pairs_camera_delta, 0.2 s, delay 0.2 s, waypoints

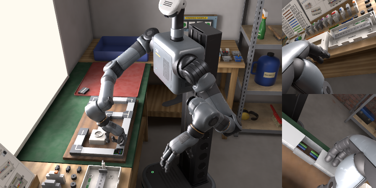R -132 242 1444, -9 83 54, 99 14 -5, 49, tips 16 12 124, 26 77 123, 6 78 124, -13 40 66. L 141 256 1101, 4 84 54, 93 -22 28, 96, tips 17 13 122, 29 -106 123, 6 -107 125, -18 -107 121. Base. Camera 1839, -4 -84 -54

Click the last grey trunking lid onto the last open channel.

R: position x=-3 y=+10 z=+8 rotation rx=+0.5 ry=-0.3 rz=+0.8 grip=+6 thumb thumb_x=+0 thumb_y=+0 thumb_z=+0 index index_x=+1 index_y=+7 index_z=+2 middle middle_x=+0 middle_y=+4 middle_z=+2 ring ring_x=+0 ring_y=+0 ring_z=-1 | L: position x=-2 y=+2 z=-2 rotation rx=+0.3 ry=-0.2 rz=-0.1 | base forward=+0 left=+0 turn_left=+0.0
